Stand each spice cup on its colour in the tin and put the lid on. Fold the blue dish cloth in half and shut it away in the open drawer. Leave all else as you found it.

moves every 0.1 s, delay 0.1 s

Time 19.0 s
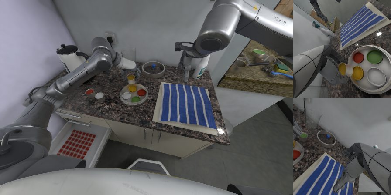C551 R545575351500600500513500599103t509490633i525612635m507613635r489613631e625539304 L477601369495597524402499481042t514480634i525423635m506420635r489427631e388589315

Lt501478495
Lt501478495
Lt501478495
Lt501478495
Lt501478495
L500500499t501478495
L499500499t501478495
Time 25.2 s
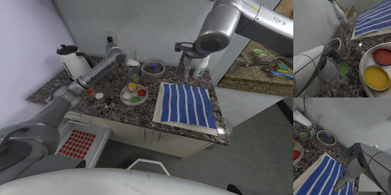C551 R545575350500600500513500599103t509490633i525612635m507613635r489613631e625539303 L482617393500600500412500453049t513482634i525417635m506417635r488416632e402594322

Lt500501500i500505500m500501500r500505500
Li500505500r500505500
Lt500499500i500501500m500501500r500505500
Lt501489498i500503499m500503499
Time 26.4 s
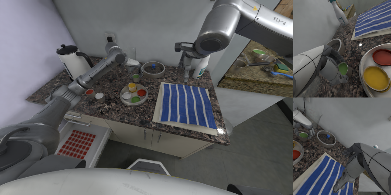C551 R545575350500600500513500599103t509490633i525612635m507613635r489613631e625539303 L482615393500600500412500453042t514479634i526422635m506419636r489426631e402594322

L501467492500501500500t502478495
L501469481500503500500t502478496
L502477469500505500500t502478496
L502486458500506500500t501478495
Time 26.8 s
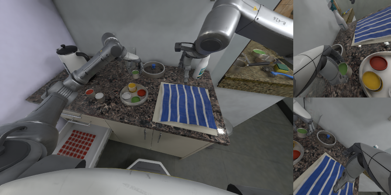C551 R545575350500600500513500599103t509490633i525612635m507613635r489613631e625539303 L482603387500600500411500455042t514479634i525422635m506419636r489426631e401588324

L502494452500506500500t501478495
L502498449499507500500t501478495
L503498449499508500500t501478495e490508489
L503498449499508500500t501478495e492508490
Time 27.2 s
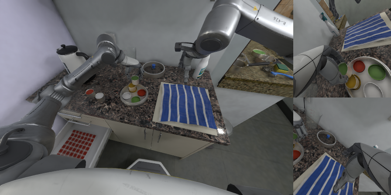C551 R545575351500600500513500599103t509490633i525612635m507613635r489613631e625539303 L483600367500600501407500464042t514479634i525422635m506419636r489426632e394590319

L503499451499507500500t501478495
L502501459499506500500t501478495
L502503468499504500500t501478495
L501506481499502500500t501478495
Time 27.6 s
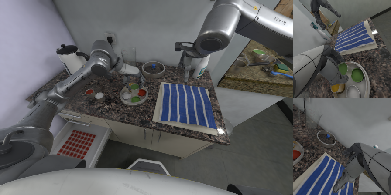C551 R545575351500600500513500599103t509490633i525612635m507613635r489613631e625539304 L484600348500600501404500473042t514479634i525422635m506419636r489426632e390592314

L501509491t501478495
L501506497499501500500t501478495
Lt501478495
Lt501478495
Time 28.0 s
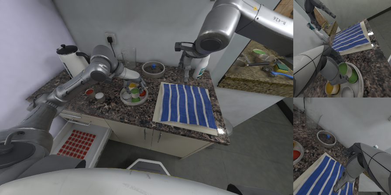C551 R545575351500600500513500599103t509490633i525612635m507613635r489613631e625539303 L485603344500600500403500475042t514479634i525422635m506419636r489426632e389595312

Lt501478495
L500500499t501478495
L499507499t501478495
L498514498t501478495
L498520498t501478495
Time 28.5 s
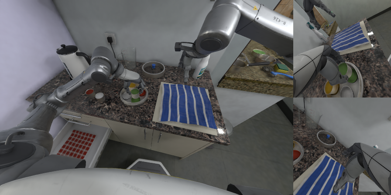C551 R545575351500600500513500599103t509490633i525612635m507613635r489613631e625539303 L484605344500600500403500475042t514479634i525422635m506419636r489426632e388595311

L498523498t501478495
L499520498t501478495
L500514499t501483496i499509498m500507498
L500507499t500494499i500503499m500502499
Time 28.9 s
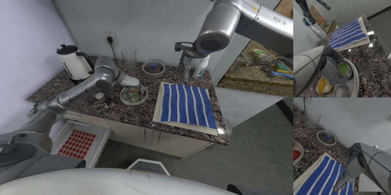C551 R545575351500600500513500599103t509490633i525612635m507613635r489613631e625539303 L484614344500600500403500475042t514479634i525422635m506419636r489426632e387600307

Lt500501500i500499500m500499500
Lr500499500
Li500499500m500499500r500498500
Lt500501500m500499500r500498500
Lt500503500i500497500m500497500r500496500
Lt499505500i500495500m500496500r500493500
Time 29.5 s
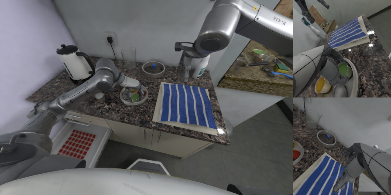C551 R545575351500600500513500599103t509490633i525612635m507613635r489613631e625539304 L484616344500600500403500475047t513481634i526420635m506417636r489425632e387601306

Lt500503500m500497500r500491500
Lt500501500i499497500m500499500r500492500
Lt500499500r500496500
Lm500501500
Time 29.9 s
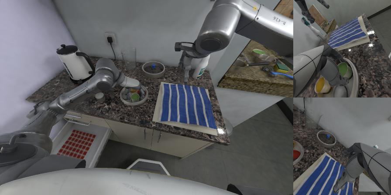C551 R545575351500600500513500599103t509490633i525612635m507613635r489613631e625539303 L484616344500600500403500475055t513485634i525415635m506414636r488415632e387601306

hold
hold
L500493499
L500485500e503495507
L497475502e502489510
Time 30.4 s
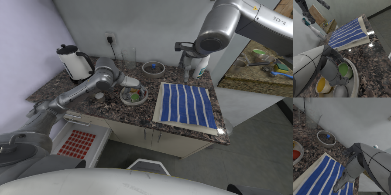C551 R545575351500600500513500599103t509490633i525612635m507613635r489613631e625539303 L484614344500600500403500475054t513484634i525414635m506414636r488414632e387601306

L493469506500498500500
L485474515500496500500
L476484523500494501500t500501500i500498501m500498500r500498500
L467493527500493500500t499505500i500495501m500495500r500495500
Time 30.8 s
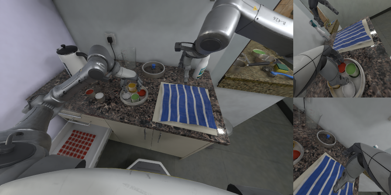C551 R545575351500600500513500599103t509490633i525612635m507613635r489613631e625539304 L479603349500600500404500471054t513484634i525414635m506414636r488414632e386594310

L460497528500491500500t499508500i500492500m500492500r500491500
L455499521500490500500t499507500m500493500
L452499511501489501500
L450498500501489501500e473495469
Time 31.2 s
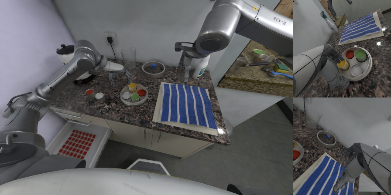C551 R545575351500600500513500599103t509490633i525612635m507613635r489613631e625539303 L461602360500600500409500458070t512492634i525406636m506406636r488405632e377590303

L451498491500489500500
L454499481500490500500
L458500475500491501500
L466500474500493501500
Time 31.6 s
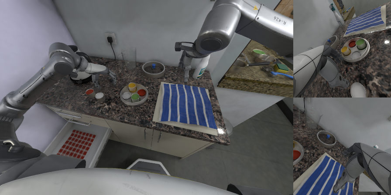C551 R545575351500600500513500599103t509490633i525612635m507613635r489613631e625539303 L440602355501600501417501444071t511493634i525406635m506405636r488405632e364586286

L474502478500495501500
L485506486499497501500
L494508493499498501500
L499505498
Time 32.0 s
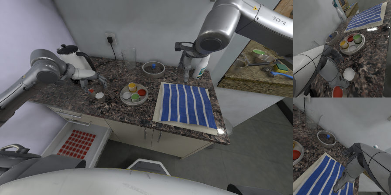C551 R545575351500600500513500599103t509490633i525612635m507613635r489613631e625539304 L430604347500600500421500439071t511493634i525406635m506405636r488405632e357584271

hold
hold
L501499498
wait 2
L502499499
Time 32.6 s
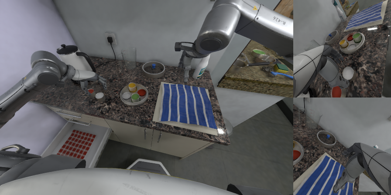C551 R545575351500600500513500599103t509490633i525612635m507613635r489613631e625539304 L429605347500600500421500438071t511493634i525406635m506405636r488405632e356585270

hold
hold
L501499498
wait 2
L501504499t500497500i500503500m500504500r500503500
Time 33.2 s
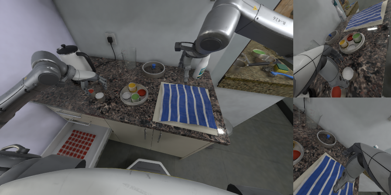C551 R545575351500600500513500599103t509490633i525612635m507613635r489613631e625539304 L430605347500600500421500438071t511493634i525406635m506405636r488405632e356585270

L501510499t501496500i500505500m500505500r500505500e504511499
L500518499i500505500m500505500
L500524499t501496500i500505500m500505500r500505500
L501521498t501496500
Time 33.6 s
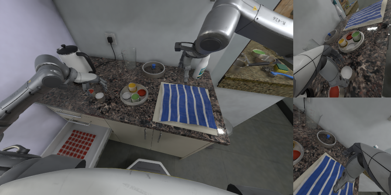C551 R545575351500600500513500599103t509490633i525612635m507613635r489613631e625539304 L430610347500600500421500438063t512489634i525410635m506410636r488409632e358589269

L501514498t500499500i500501500m500501500
L501506499t500494500i500504500m500502500
Lt500499500i500501500m500500499
hold
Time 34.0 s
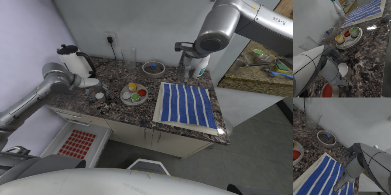C551 R545575351500600500513500599103t509490633i525612635m507613635r489613631e625539304 L430617347500600500421500438056t513486634i525414635m506413636r488412632e359592267

Lm500499500
Lt500498500i500502500m500501501r500502500
Lt501495500i500505500m500504500r500505500
Lm500505500r500505500
Lt501496500i500505500m500505500r500505500
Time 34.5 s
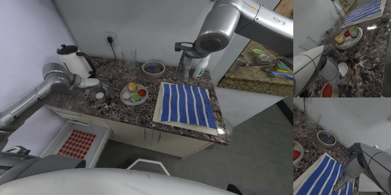C551 R545575351500600500513500599103t509490633i525612635m507613635r489613631e625539304 L430617347500600500421500438049t513482634i525418635m506416635r488416632e359592267

Lt501496500i500505500m500505500r500506500
Lt500501500i500505500m500499500r500506500
Lt500499500i500501500m500501500r500505500
Lt501490498i500504499m500503499
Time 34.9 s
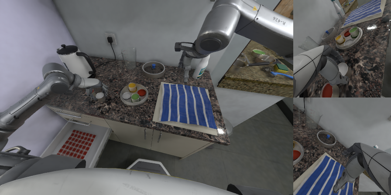C551 R545575351500600500513500599103t509490633i525612635m507613635r489613631e625539304 L430617347500600500421500438046t513482634i525422636m506418636r489423632e359592267

Lt502480496i499508498m500506498
Lt502477495i499511497m500507498
Lt501479495i499512497
Lt501479495i499513497m500509498r500501500
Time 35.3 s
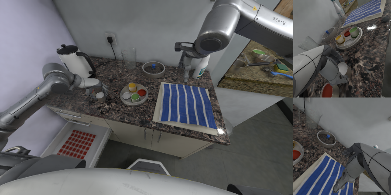C551 R545575351500600500513500599103t509490633i525612635m507613635r489613631e625539304 L430617347500600500421500438042t514479634i525422635m506418635r489425632e359592266

L500497499t501479496
L500491499t501479496
L501484499t501479495
L503473502t501479495
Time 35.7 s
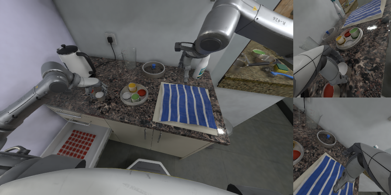C551 R545575351500600500513500599103t509490633i525612635m507613635r489613631e625539304 L430615347499600500421500438042t514479634i525422635m506418635r489425632e358591267

L505465506500499499500t501479495
L511470516500496499500t501479495
L517479527500493500500t501479495
L526488534500489500500t501479495e522505546
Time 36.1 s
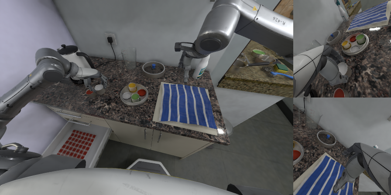C551 R545575351500600500513500599103t509490633i525612635m507613635r489613631e625539304 L433602353500600500424500435042t514479634i525422635m506418635r489425632e358585275

L535494534501486500500t501479495e529512548
L544497522501485500500t501479495e533514545
L550497507501484500500t501479495e535515540
L550497490501484500500t501479495e534515534
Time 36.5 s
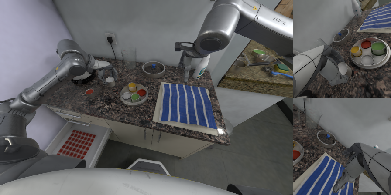C551 R545575351500600500513500599103t509490633i525612635m507613635r489613631e625539303 L449600364500600499439499420042t514479634i525422635m506418635r489425632e369588294

L546497477501486500500t501479495
L537499474501490499500t501479495
L527502478501493499500t501479495
L516506486500496500500t501479495
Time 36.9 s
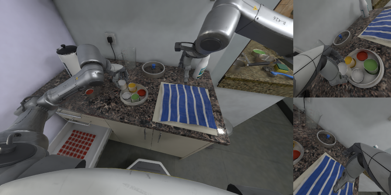C551 R545575351500600500513500599103t509490633i525612635m507613635r489613631e625539304 L466600357500600501456501410042t514479634i525422635m506418635r489425632e382594306

L507509493t501479495
L502506497t501479495
L500502498t501479495
Lt501479495
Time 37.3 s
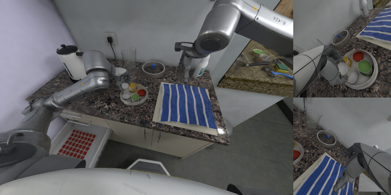C551 R545575351500600500513500599103t509490633i525612635m507613635r489613631e625539303 L470603354500600500458501409042t514479634i525422635m506418635r489425632e385597308

Lt501479495
L500499499500499500500t501479495
Lt501479495
L501503498t501479495
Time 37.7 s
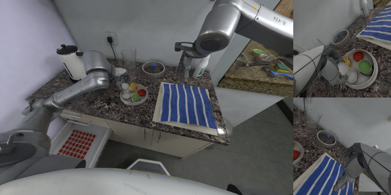C551 R545575351500600500513500599103t509490633i525612635m507613635r489613631e625539303 L469603354500600500458500409042t514479634i525422635m506418635r489425632e385597308

L501510497t501479495
L500517496t501479495
L500522495t501479495
L500523496t501479495
